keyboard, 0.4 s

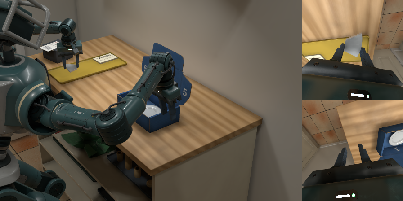R 59 794 1297, 13 99 10, -60 0 80, 37. L -377 876 1870, -5 98 20, -97 0 -25, 47. Base. Camera 964, 0 50 87, 100 0 0

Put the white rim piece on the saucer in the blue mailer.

L> d77 r27 s65 e18 x7
